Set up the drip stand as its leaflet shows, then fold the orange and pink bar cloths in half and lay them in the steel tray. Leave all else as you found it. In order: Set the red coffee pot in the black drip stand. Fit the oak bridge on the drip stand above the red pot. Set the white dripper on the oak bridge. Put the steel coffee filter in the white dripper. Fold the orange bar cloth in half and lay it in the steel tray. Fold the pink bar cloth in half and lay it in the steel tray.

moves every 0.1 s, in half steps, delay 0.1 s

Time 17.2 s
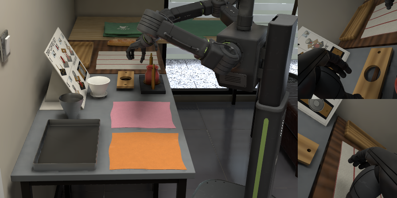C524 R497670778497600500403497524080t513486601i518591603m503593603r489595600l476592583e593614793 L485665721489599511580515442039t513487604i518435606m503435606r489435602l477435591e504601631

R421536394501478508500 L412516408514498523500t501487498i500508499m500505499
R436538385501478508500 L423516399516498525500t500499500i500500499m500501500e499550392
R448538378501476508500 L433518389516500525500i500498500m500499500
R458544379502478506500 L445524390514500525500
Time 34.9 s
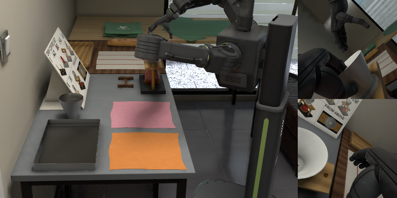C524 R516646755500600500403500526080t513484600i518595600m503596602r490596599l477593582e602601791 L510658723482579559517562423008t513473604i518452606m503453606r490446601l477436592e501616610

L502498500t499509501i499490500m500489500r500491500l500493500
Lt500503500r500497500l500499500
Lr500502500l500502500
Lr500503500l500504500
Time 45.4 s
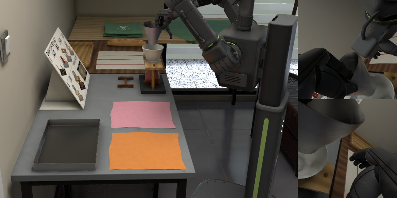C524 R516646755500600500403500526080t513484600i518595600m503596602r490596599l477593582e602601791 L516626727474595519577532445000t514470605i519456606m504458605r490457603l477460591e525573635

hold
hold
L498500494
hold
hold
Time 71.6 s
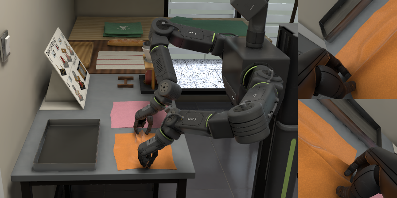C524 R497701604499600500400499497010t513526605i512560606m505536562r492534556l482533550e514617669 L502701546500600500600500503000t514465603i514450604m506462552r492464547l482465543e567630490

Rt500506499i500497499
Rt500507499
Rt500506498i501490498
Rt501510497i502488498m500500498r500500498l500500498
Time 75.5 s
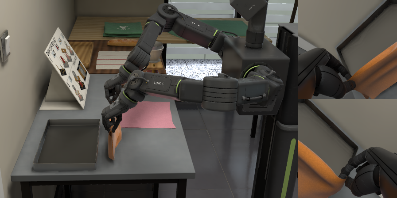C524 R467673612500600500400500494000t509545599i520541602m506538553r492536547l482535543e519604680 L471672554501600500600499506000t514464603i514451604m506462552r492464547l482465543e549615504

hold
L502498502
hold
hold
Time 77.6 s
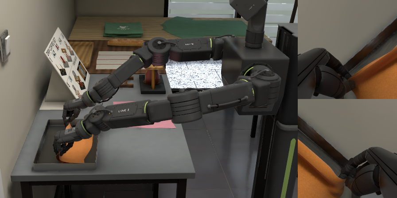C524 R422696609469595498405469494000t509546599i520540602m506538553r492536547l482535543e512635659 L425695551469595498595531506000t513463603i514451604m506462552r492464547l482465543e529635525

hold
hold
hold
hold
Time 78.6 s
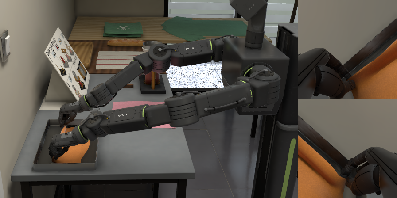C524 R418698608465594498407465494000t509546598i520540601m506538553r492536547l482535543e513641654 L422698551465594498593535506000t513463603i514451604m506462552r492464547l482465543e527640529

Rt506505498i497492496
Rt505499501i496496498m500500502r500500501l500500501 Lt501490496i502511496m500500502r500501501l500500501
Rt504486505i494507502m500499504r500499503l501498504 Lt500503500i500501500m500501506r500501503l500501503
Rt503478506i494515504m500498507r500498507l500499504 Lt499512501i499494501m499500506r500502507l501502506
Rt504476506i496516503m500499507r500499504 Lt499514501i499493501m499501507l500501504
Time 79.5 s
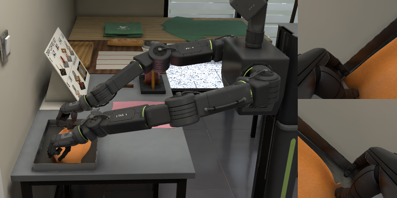C524 R418698609465594498407465494013t513521605i512558606m506537561r492534553l482534548e513640654 L422698550465594498593535506011t513478604i513444605m505464562r492466555l482467548e527640529

R500480502t500493500i500505500r500500502l500500501 L498480502t500506500i500493500l500500501
R500458502t500496500i500502500 L496458502t500502500i500498500l501501501
R512432503t500494500i500506500 L510432503t500506500i500494500e505454486
R533418510t500491500i500510500l501499501 L532418508t500510500i500490500
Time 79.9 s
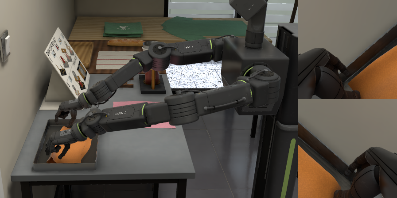C524 R418693608465594498407465494019t513517605i513561606m506536563r492534556l481534549e513637656 L422692551465594498593535506018t512482604i513439605m505464562r492466555l482467550e527636528

R560428534498500496500t500486500i500515500 L560428530498500496500t500515500i499485500
R584452560499500492500t500486500i500514500 L582452558499500492500t500514500i499486500
R599482583499502488500 L597480583501502488500i500492500
R602502595501502484500 L600500595501502486500e509478489
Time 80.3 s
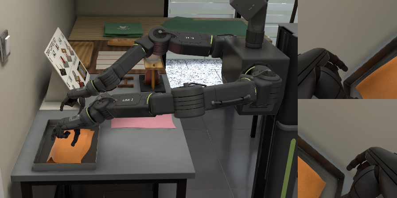C524 R428683614467594498406467494041t513503605i513576606m506536563r492534556l482533550e512626668 L431683556467594497594533506041t512497605i512423605m505464562r492466555l482468550e530629522

R603514601501502482500 L602512599501502484500e502482500
R603518601501500482500 L601518601501502484500e493486514
R603520601501500482500 L601520601501502482500
R603520601501502482500 L601518601501502482500
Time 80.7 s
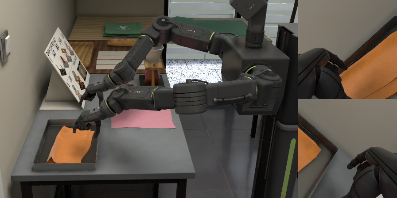C524 R445685631474597499403474495045t513500605i513578606m506536563r492534556l482533550e517619689 L448685573475597499597525505044t512500604i513422605m505464562r492466555l482468550e532626521

R603520601501502482500 L601518601501502484500
R604520599501502484500e565510607 L601518601501502484500e475500542
R604520599501502484500e573518605 L601520601499502484500e473498550
R604520599501502482500e581530606 L601518601499502484500e474494560
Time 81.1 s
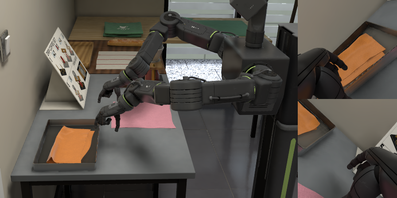C524 R462689648483599499402483496045t513500605i513578606m506536563r492534556l482533550e526618708 L465688590483599499599517504044t512500604i513422605m505464562r492466555l482468550e529626525

R602518599501502482500e591534600 L601518601501502484500e473476574
R602520599501500482500e604542597 L602518599501502484500e474462590
R602520599501500484500e612544590 L600518597501502484500e478466593
R600520597501502484500 L596520595499502484500e480482591
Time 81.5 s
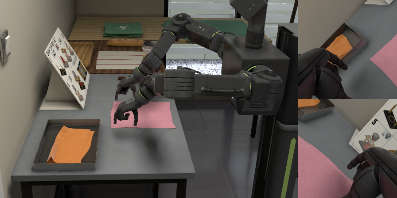C524 R481692667493600499400493496045t513500605i513578606m506536563r492534556l482533550e546626729 L484692609493600500600507503044t512500604i513422605m505464562r492466555l482468550e524621541

R587526582501502486500 L583526580501502486500e486486589
R570534565501502488500 L566532563501502488500e491492576
R545542541 L543540539
R527546522 L525544520
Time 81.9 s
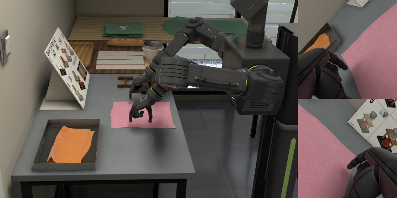C524 R492697679499600500400499497045t513500605i513578606m506536563r492534556l482533550e559630737 L495696621499600500600501503044t512500604i513422605m505464562r492466555l482468550e522619552

R512534507 L512534507
R506518502500500498500
R504506500
Rt500501500m500500499r500500499
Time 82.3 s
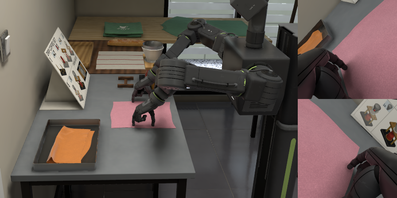C524 R494701681500600500400500497044t513500605i513579606m506536563r492534556l482533550e562633738 L497701623500600500600500502044t512499604i513421605m505464562r492466555l482468550e521622556

Lt500501500
Rl500500499
Rt500505501i500494501m500500499r500500499 L500504498
R502504500t500510501i500490501m500500497r500500497l500500498 L500506498
Rt500512501i501488501 L500508498t500496500i500505500
Rt500512500m500500497l501500498
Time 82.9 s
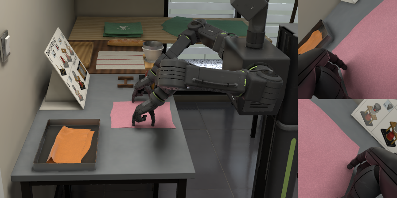C524 R495701681500600500400500497041t513503605i513577606m506537559r492534553l482533548e562633738 L497701623500600500600500502044t512499604i512421605m505464562r492466555l482468550e521622556

R502506500i501489500m500500497r500500498l501501498 Li500506500
Rr500500498 Lt501495500i501507500
Rt500509500i500489500m500500497r500500498l500500498 L502506498
Rt500510500i500489500r500500498l500500498 Lt501494501i501503501
Rt500510499m500500498r500500498 Lt501493501
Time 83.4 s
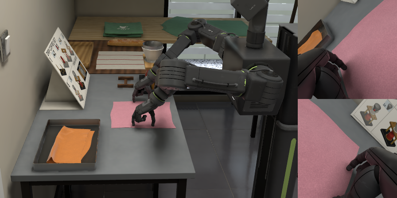C524 R494701681500600500400500497036t513507605i513573606m506537555r492533550l482534545e562633738 L497701623501600500600499502044t512499604i512422604m505464562r492466555l482468550e521622556

R502506500m500501498r500501498l500501498
Rt500509499i501489499 Lt501495500i501503500
Rt500509499i501487499 Li501502500
Rt500509499i501486499r499501499
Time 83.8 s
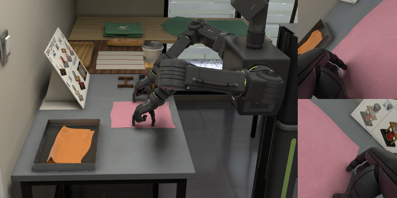C524 R494701681500600500400500497029t513512604i512571606m506537553r492534548l482534543e562633738 L497701623501600500600499502044t512498604i512421605m505464562r492466555l482468550e521622556

Rt500510499i501486499l500501500 Lt501494501
Rt500509499i501486498 Lt501493501
Rt500508499i501485498r500501499
Rt500507499i501485498 Lt501495500
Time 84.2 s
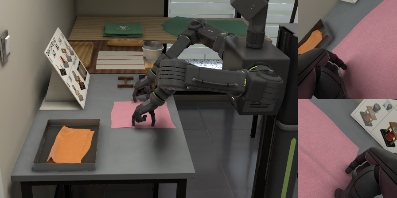C524 R494701681500600500400500497018t513520604i512566605m506538553r491535547l482535543e562633738 L497701623501600500600499502044t512499604i512421604m505464562r492466555l482468550e521622556

R504506500t500508498i501488498
R502506500t500509498i501490498
R500506500t500509498 Lt501494501
Ri501495499 L498508498
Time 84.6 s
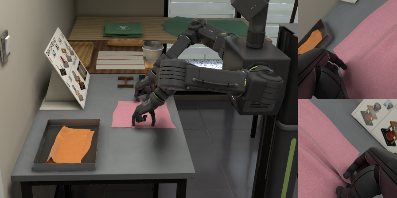C524 R495701681500600500400500497008t513524603i513551603m506538553r491536547l482535543e562633738 L497701623501600500600499502044t512498604i512420604m505464562r492466555l482468550e521622556

R498506500t501509498
Ri500496499 Li500503501
Rt500510498 L500506498t500495500
hold
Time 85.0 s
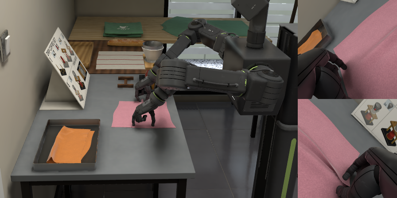C524 R495701681501600500400501497005t513525603i514548603m506538553r491536547l482535543e562633738 L497701623501600500600499502044t512498604i512421605m505464562r492466555l482468550e521622556

R498508500i501496499 Lt501499501i501505501
Rt501511498 L498508498t501494501i501510501m500500499r500500499l500499500
R498506500 Lt501489501i501514501m500500497r500500498l500500498
Lt501486500i501515500r500500497
Ri500496499 L500508498m500500497l501500498
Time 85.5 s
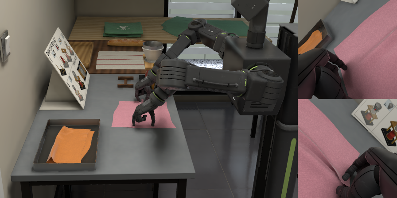C524 R495701681501600500400501497005t513525604i514547603m506538553r491536547l482535543e562632738 L497701623501600500600499502043t512498605i512422605m505464561r492466554l482467549e521622556

Rt501511497 L500506498t501487500m500500497r500500498l501500498
R498506500t501512497 Lt501487500i501512500r500500498
Ri501496499 Lt501487500i501512500m500500497r500500498l500500498
L500508498t501487499i501512499r500500498l500500498
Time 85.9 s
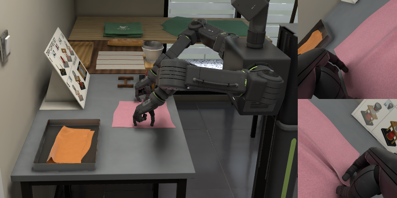C524 R495701681501600500400501497004t513525604i514547603m506538553r491536547l482535543e562633738 L497701623500600500600499502035t512494605i512429605m505463557r492467551l483467546e521622556

Rt501512497 Lm500500498r500500498
Ri500496499 L500508498t501487499i501511499m500500498r500499498l500499498
Lt501486498i501511499m500499498
Rt501510497 L498506498t501486498i501511499
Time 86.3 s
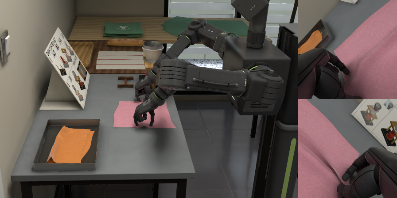C524 R495701681501600500400501497001t513528604i514546603m506538553r491536547l482535543e562633738 L497701623501600500600499502028t512490605i513436605m505463554r492466549l482467544e521622556

Rt501511497i501495498 Lt501486498i501510498r499499499l500499499
Lt501490499i501511498
R500508500 L504506498t501494499i501511498
R500506500 L504506498t500496500i501511499r500499499l500499500
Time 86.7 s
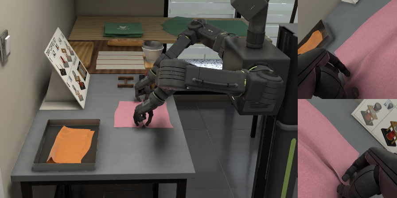C524 R495701681501600500400501497001t513527604i514545603m506538553r491536547l482535543e562633738 L497701623500600500600500502011t513475603i513440604m505462553r491465548l482466543e521622556

Lt500496499i501510498
L502508498t500496499i501510498
L504508498t500496499i501511498
hold
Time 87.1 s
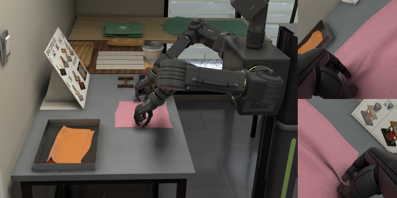C524 R495701681501600500400501497001t513527604i514546603m506538553r491536547l482535543e562633738 L496701623500600500600500502006t514471602i513443604m505462553r492464547l482465543e521622556

hold
Lt500498500i502511498
hold
Li502512497
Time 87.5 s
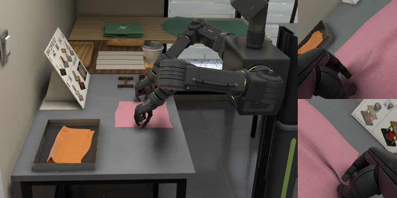C524 R495701681501600500400501497001t513528604i514546603m506538553r491536547l482535543e562633738 L496701623499600500600501502003t514468602i513443605m505462553r492464547l482465543e521622556

Lt500499500
Lt500499500
R500504500
Lt500499500
R500506500 L506506498
hold
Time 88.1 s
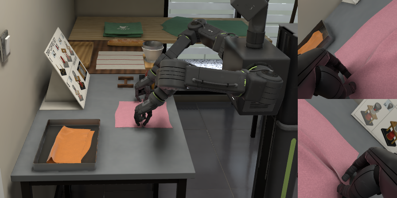C524 R495701681501600500400501497001t513528604i514546603m506538553r491536547l482535543e562633738 L496701623499600500600501502001t514467602i513444605m505462553r492464547l482465543e521622556

Li501511498
L502506498t500499499i501508498
Li501508498
Lt500498500i501508498
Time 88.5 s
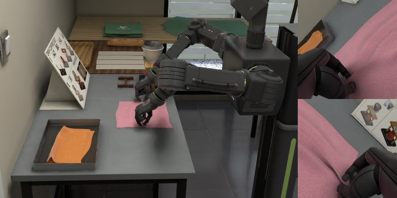C524 R495701681501600500400501497001t513528604i514546603m506538553r491536547l482535543e562633738 L497701623500600500600500502000t514466602i514449604m505463553r492464547l482465543e521622556

L504506498i501508498
hold
R500502500t501513496i501493498 L504502498t500495499i501511497
R498480500t502520492i502487494 L500480498t501489495i503518493
R494450500t502520492i502486494 L496450498t501488494i503519492
